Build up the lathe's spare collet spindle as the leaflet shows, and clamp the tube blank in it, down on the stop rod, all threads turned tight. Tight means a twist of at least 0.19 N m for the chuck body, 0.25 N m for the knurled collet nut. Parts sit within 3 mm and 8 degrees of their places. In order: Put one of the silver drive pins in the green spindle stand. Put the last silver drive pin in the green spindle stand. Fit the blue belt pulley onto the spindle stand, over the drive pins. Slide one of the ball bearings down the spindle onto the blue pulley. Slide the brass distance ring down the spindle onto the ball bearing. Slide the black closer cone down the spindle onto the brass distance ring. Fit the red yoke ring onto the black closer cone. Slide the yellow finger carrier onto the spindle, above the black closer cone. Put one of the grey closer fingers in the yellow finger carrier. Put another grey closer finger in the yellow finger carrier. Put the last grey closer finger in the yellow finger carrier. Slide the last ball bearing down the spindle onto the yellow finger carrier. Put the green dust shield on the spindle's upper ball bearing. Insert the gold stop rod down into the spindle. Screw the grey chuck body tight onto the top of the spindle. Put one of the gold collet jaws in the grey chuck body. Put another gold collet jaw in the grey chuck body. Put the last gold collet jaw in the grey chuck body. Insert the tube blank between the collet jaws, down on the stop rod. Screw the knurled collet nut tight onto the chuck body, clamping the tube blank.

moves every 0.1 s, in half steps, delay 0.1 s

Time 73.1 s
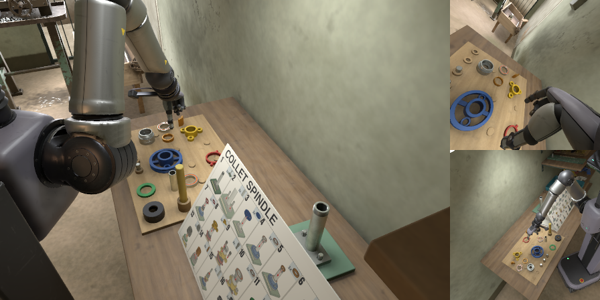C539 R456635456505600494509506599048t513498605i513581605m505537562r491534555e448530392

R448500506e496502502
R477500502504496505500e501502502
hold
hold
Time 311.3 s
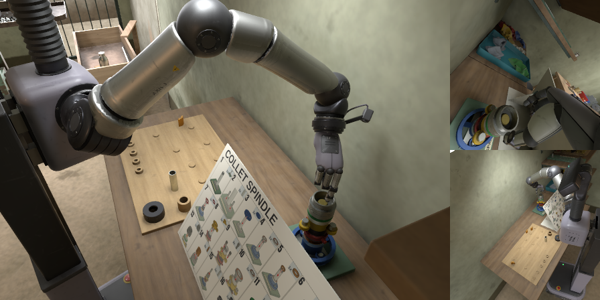C539 R551622371499600500489500401037t513505604i512572605m505536562r492533556e489542379

R481478530500436500500t500514500i500487500e453456493
R477484537500428500500t500512500i500495500
R476494539502424499500t500508500i500496500
R477502541502426499500t500502500
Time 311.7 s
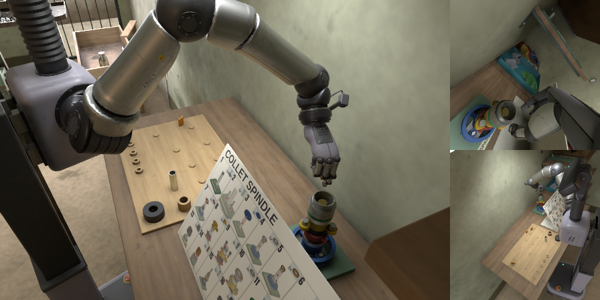C539 R548619376499600499525500403017t513519604i512560605m505536562r492533556e482536378

R478510538500432500500t500499500i500499500
R481514535500442500500t500505499i501493499m500500499r500500499
R484516527500454500500t500501500i500499500m500501500
R487512521500468500500t501509498i501492498m500500499
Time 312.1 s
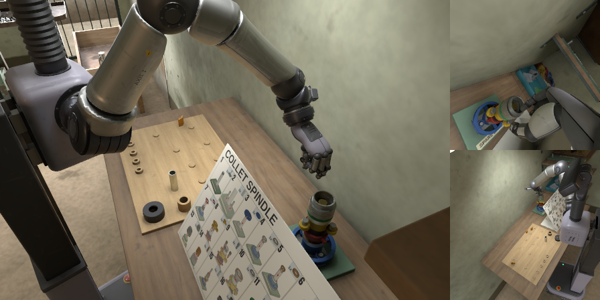C539 R545621381500600499558500419012t513521604i513556605m505536562r492533555e477531375

R491508510500482500500t500499501i500502501m500500501
hold
hold
Rt500498500r500500501
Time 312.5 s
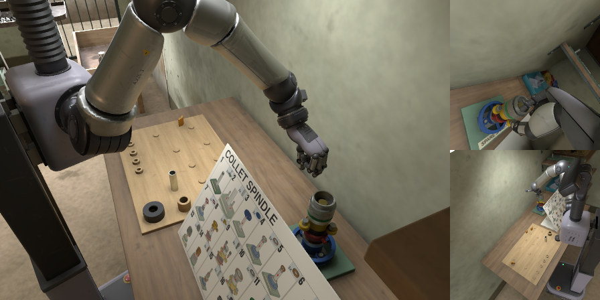C539 R544622383499600499567500426012t513522605i513557605m505536562r492533555e475530374

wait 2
B498500505
B495500516
B490500531
R496496502 B486500546
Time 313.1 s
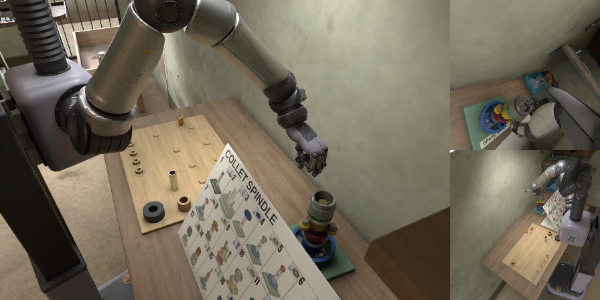C539 R543623385499600499568500427013t513521604i513557606m505536562r492533556e475530375

B482499558
B479499567
B477499572
B477499575
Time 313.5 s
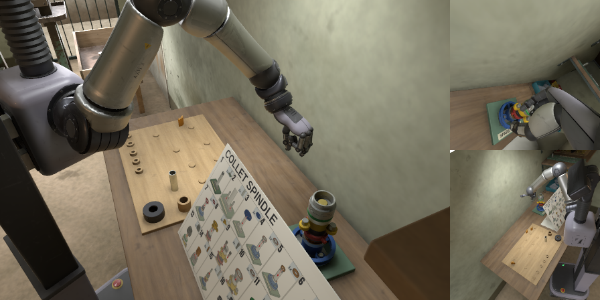C539 R538622404500600499579500439013t513521604i513557606m505536562r492533556e473530383

B477499574
B478499570
B481499563
B484499552
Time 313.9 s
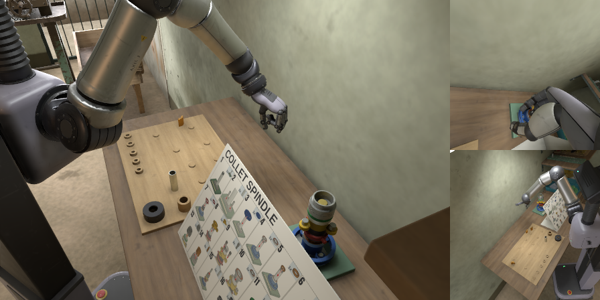C539 R527622427500600499590500457013t513521604i513557606m505536562r492533556e467530393

B488500539
B492500525
hold
hold
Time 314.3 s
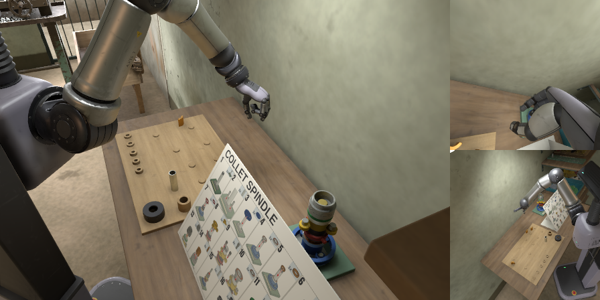C539 R518622439500600499595500468013t513521604i513557606m505536562r492533556e463530398

hold
hold
R496498500
hold
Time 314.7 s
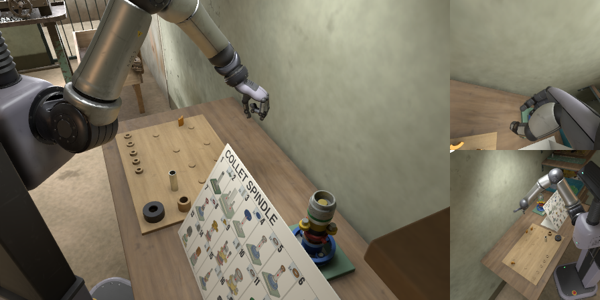C539 R518622439500600499595500469013t513521604i513557606m505536562r492533556e463530398

hold
hold
R495502502496490502500
R490506507492480501500
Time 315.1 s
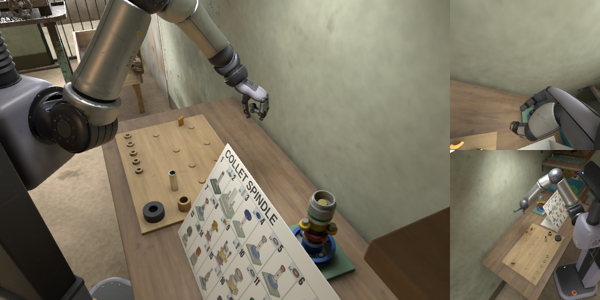C539 R518622439500600499595500469013t513521604i513557606m505536562r492533556e463530398

R483516512486466504500
R476526515482458504500
R471540519479448503500
R467552524476440500500
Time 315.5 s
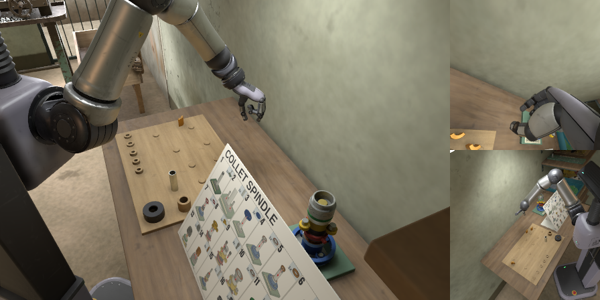C539 R515625441499600491599500487013t513521604i513557606m505536562r492533556e464531398

R461566526473436499500
R459578527474434496500
R459594525475436494500
R460606522477440493500
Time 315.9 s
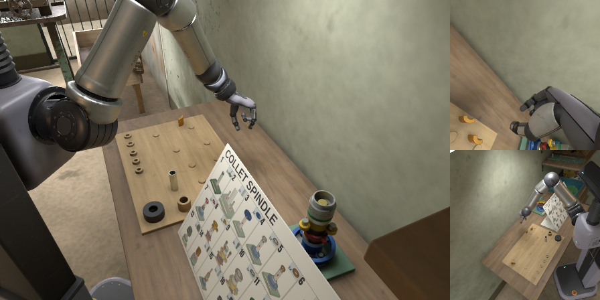C539 R510636444506597477598499522013t513521604i513557606m505536562r492533556e464534405

R466608517482452495500
R477600512488466497500
R485580507
R493558503497492499500
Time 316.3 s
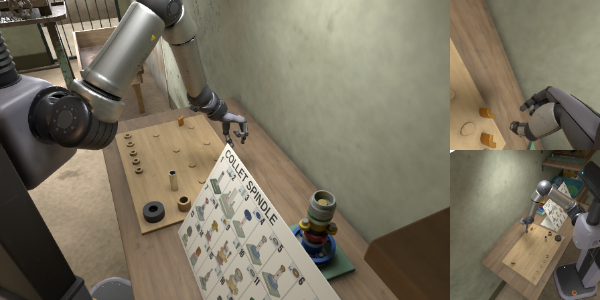C539 R506653447515594470589500546013t513521604i513557606m505536562r492533556e465542418

R496534500
hold
hold
hold
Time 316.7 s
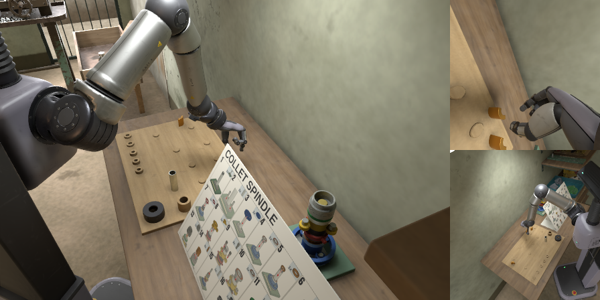C539 R505659447516594470588500548013t513521604i513557606m505536562r492533556e468548422

hold
R498522501
R498544501501500497500
R498558501
R498556501
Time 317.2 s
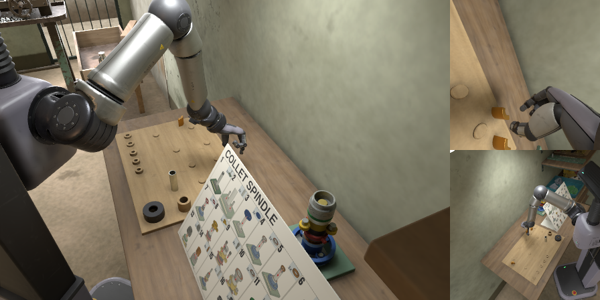C539 R505663447517594470588500548013t513521604i513557606m505536562r492533556e469550423

R497546499
R497534499
R497520497500500500500
hold
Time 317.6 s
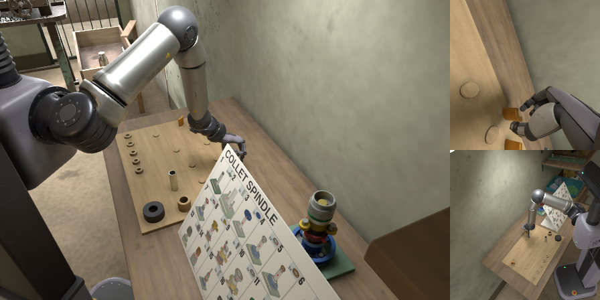C539 R505671447517594470588499548013t513521604i513557606m505536562r492533556e471557427

hold
hold
R498498501t500505500i500495500
Ri500494500
Rt500505500i500494500
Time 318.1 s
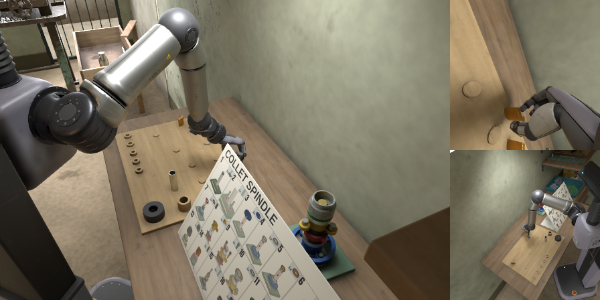C539 R505672447517594470588499548010t513523605i513556606m505536562r492533556e472559427

Rt500505500i500494500
Rt500504500i501494500
R497498499t500504500i501494500
Rt500505500i501493499
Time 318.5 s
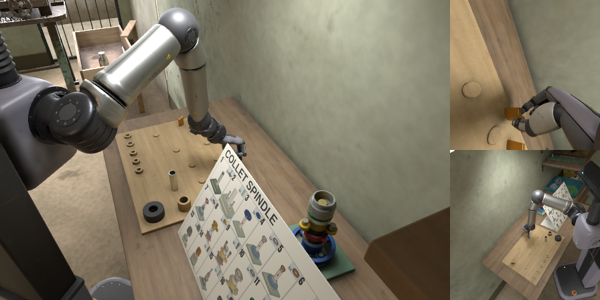C539 R505672447517594470588499548001t513528605i513548606m505536562r492533556e471559427

Rt500501499i500496499
Rt500506498i500494498m500500499r500500498
Rt500508497i501493497m500500497
R497496499t501509497i502492497r500500497
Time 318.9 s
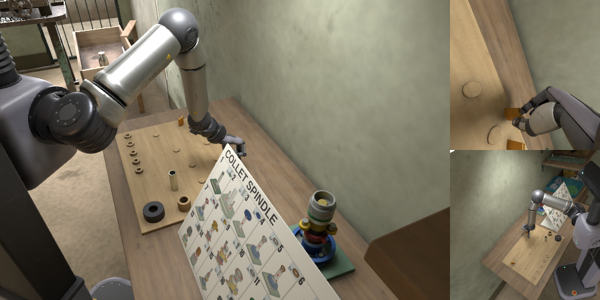C539 R505672447517594470588499548000t513529604i514546606m505536562r492533555e471559427

R497484499m500500497
R497468499t501508498i501493498m500500497r500500498
R498446501t501507498r500500498
R499426498
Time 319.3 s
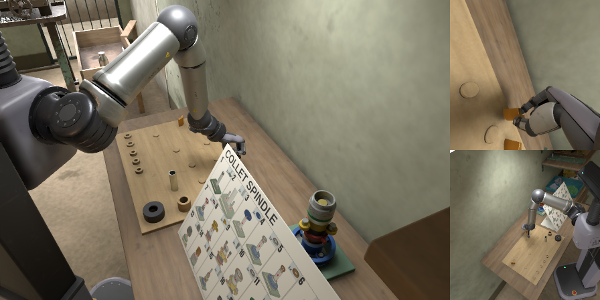C539 R505669447517594470588499548000t512530604i514546606m505536558r492533552e471557427

R504400489500508500500i501492497m500500497r500500498
R511380480500516500500e458410446
R519372463500524500500e457408434
R526374449500530500500m500501499r500501498e462418425
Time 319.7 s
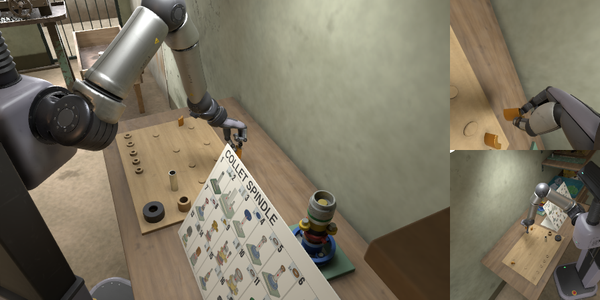C539 R507653446516594470590499544000t512529604i514546606m505537555r492533550e466546421

R534384434498536501500e470430419
R543394424498540501500
R549406413498544501500
R553414404500546500500r500501499
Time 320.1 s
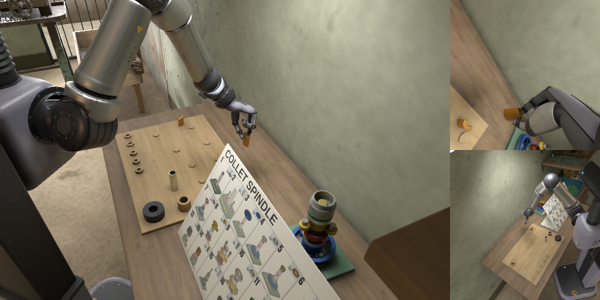C539 R513635435509594467597499525000t512529604i514546606m505537555r492534549e461533408

R557426398500546500500
R559434392498548501500e492480453
R560444390498548501500e483486486
R562450389497548499500e479492512
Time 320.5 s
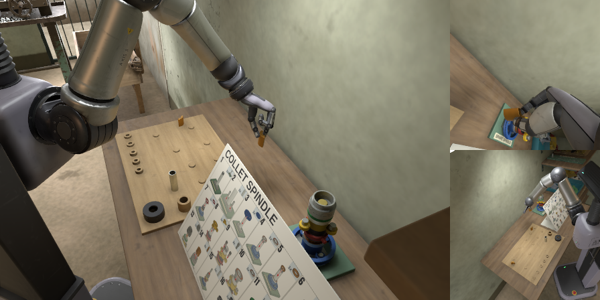C539 R522623418500594466600500499000t512529604i514546606m505537555r492535548e461528395

R563456391499548498500e490500517
R565462390499548498500e506508517
R564468388499548498500e524514509
R564474388499548498500e539520494
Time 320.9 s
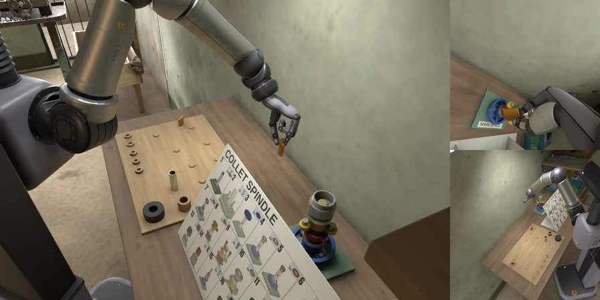C539 R532616400491594467596500472000t512529604i514546606m505537555r492535548e459528397

R562482389499548498500e550526480
R559490392500548500500e558532474
R552500405498544501500e558536474
R543506420498538501500e554536478
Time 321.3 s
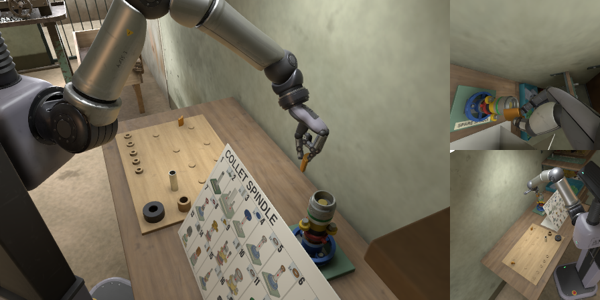C539 R543614383482594471585500448000t512529604i514546606m505537555r492535548e466531394

R531514442497526499500
R520516461499516498500
R509514481499508498500
R502508490
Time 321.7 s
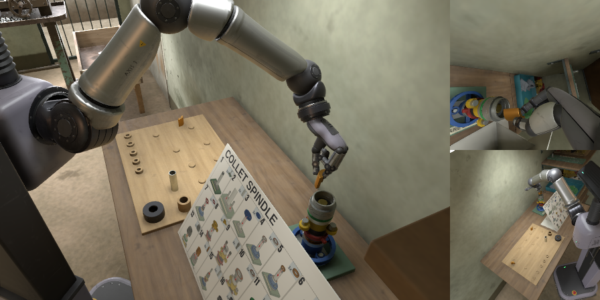C539 R548616373478594474577500436000t512529604i514546606m505537555r492535548e473536391

hold
hold
R498498501
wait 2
Rt502507498
R499496503
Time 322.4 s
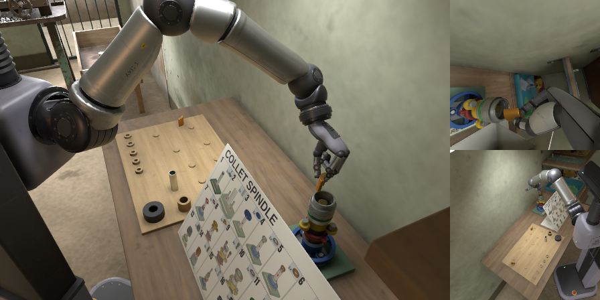C539 R548617372478594473576500435000t512529604i514546606m505537555r492535548e474537391

hold
hold
R496498502
hold
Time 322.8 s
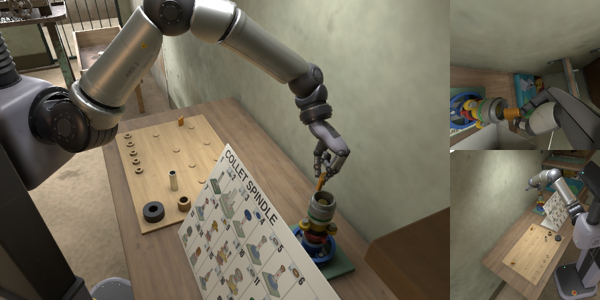C539 R548617373478594473576500435000t513529604i514546606m505537555r492535548e474537391

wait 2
R497506497498508495500
R496516495495516489500
R496520495493516490500
R497518499
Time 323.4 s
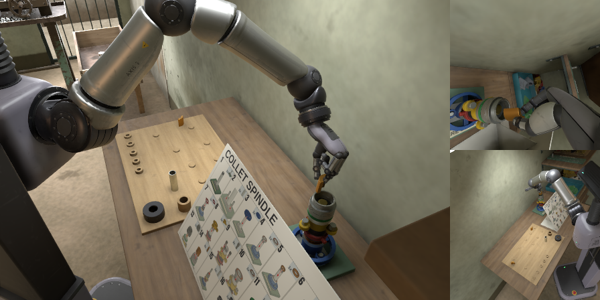C539 R548619372479594473573496431000t513529604i514546606m505537555r492535548e475538393

R498514501
R497512499
R497508499
hold
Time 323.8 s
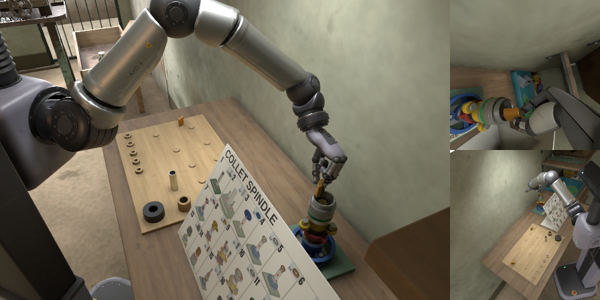C539 R548621372480594472571494429000t513529604i514546606m505537555r492535548e476540395

hold
R496498502
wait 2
R498518501
R498538501
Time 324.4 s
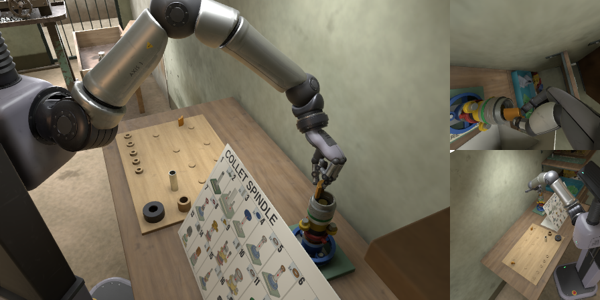C539 R548622372480594472571494429000t513529604i514546606m505537555r492535548e476540395

R498544501
R498534501
R497518499
hold
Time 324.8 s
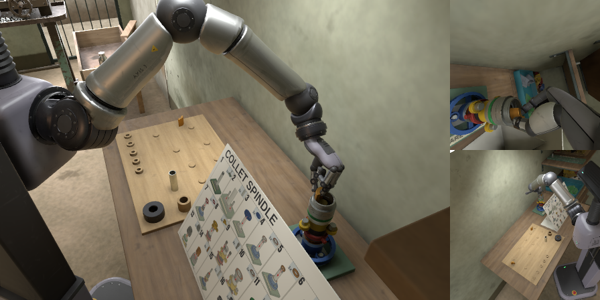C539 R548628372480594472571494429000t513529604i514546606m505537555r492535548e478543396

hold
hold
hold
Rt501504499i501497499
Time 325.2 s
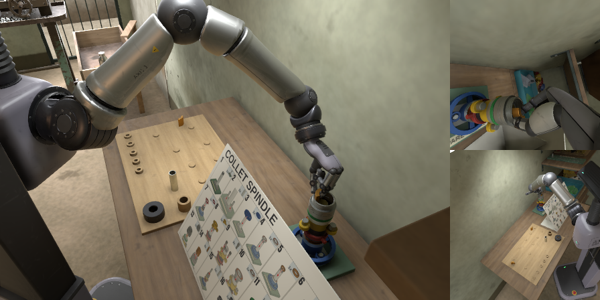C539 R548629372480594472571494429000t513529604i514545605m505537555r492535548e479543396

R497498499t500501500i500501500
R497496499t500498500i500502500
R497492499t500497500i499503500
R498484501t500496500i499503500e493494503
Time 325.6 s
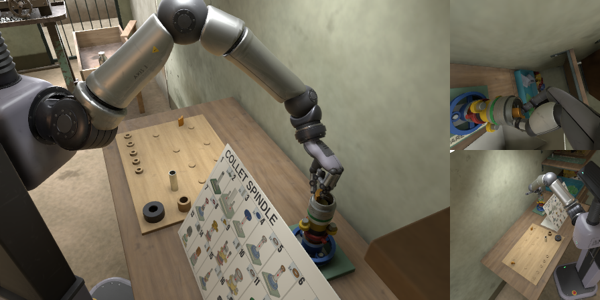C539 R548629372480594472571494429002t513528605i514547606m505537555r492535548e479543396

R496474502502498499500t500492500i499509500m500500502r500499502e488488503
R490462511502488499500i499509500r500499504e474474501
R480456524504472498500t500497500m500498504r500498505
R468454545503454497500m500499504r500499505
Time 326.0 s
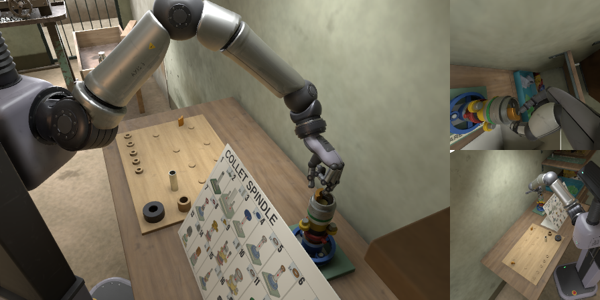C539 R548625373481594472573494432013t513521605i513555606m505537556r492534550e477541397

R453460562505438496500m500500502r500500504
R442470581505428498500m500500502
R433478591508424499500m500500502e414446508
R428486598509424500500m500500503e416456513
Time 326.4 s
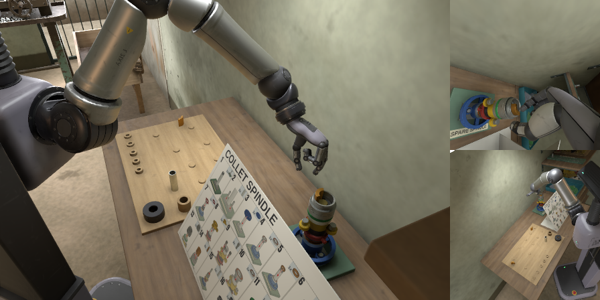C539 R541619383493595470591494460013t513521605i512558606m505536559r492534555e465532397

R426492603509424500500
R423496607507424501500
R424500609507422501500
R422502609508422503500
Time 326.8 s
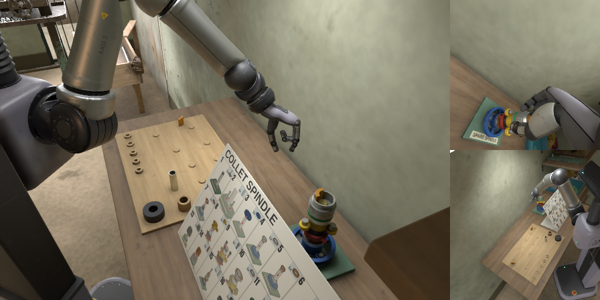C539 R530617400505596474600495501013t513521605i512558606m506536562r492534555e452525401

R420506610509422505500e417512579
R417510614508424508500
R418512615507424506500
R420514615507422506500
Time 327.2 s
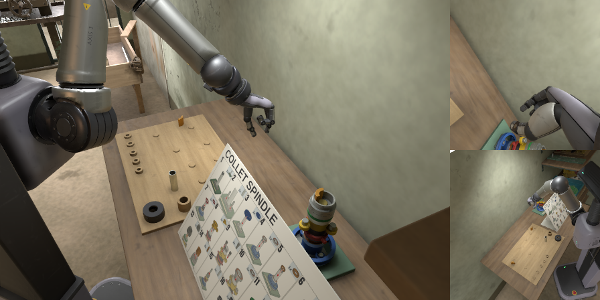C539 R517619418513597482590496543013t513521605i512558606m506536562r492534555e438526412

R421516616507422506500
R421518616505422506500
R420520619505422506500
R420520619503422507500
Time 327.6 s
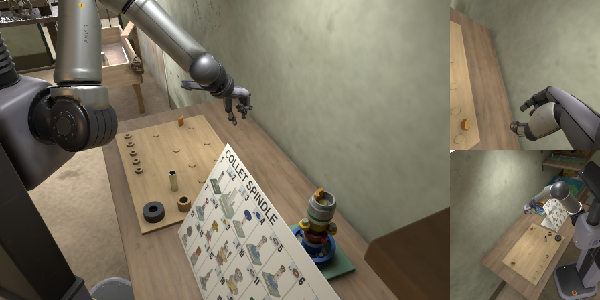C539 R505622437516598491563497577013t513521605i512558606m506536562r492534555e431529418

R420522619504422509500
R422524620504424509500
R422526620504424509500
R422528620501424508500
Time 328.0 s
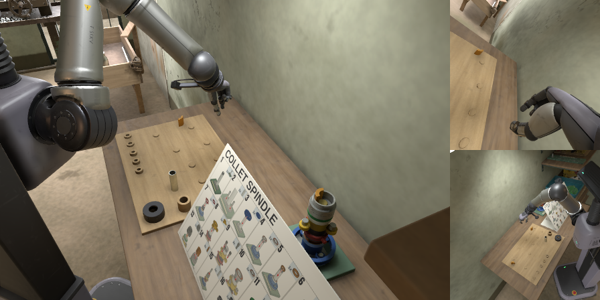C539 R492625456513599498525498597013t513521605i512558606m506536562r492534555e431530420

R422532620501424508500
R422534620499424507500
R423538617499424507500
R423540617499424507500
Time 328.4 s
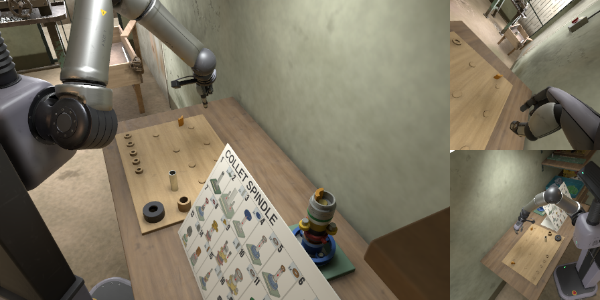C539 R479631475509600502483499598013t513521605i512558606m506536562r492534555e435535426

R424544615497424508500e522572565
R423550613496424506500e519586568
R425556612496424506500e518602569
R426564610496424506500e521620567
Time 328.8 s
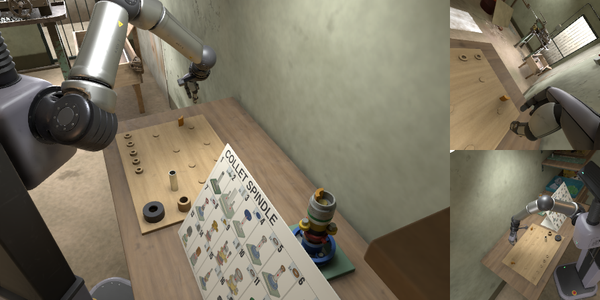C539 R467638494503600503443500582013t513521605i512558606m506536562r492534555e439546436

R431570601495426504500
R441576583497438503500
R452578565498454501500
R469566542500474500500
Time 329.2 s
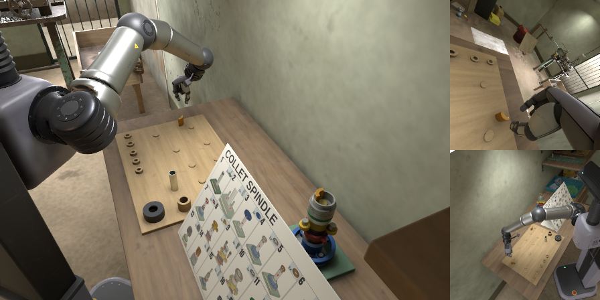C539 R457650510500600500416500554013t513521605i512558606m506536562r492534555e443566446

R482552523
R491530510
hold
hold
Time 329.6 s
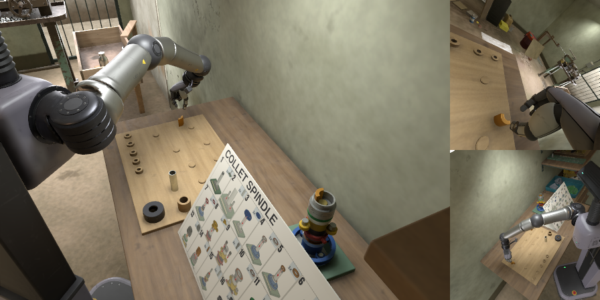C539 R454659514500600500412500547013t513521605i512558606m506536562r492534555e445580449

R497500499
hold
hold
R497520499
R497544497
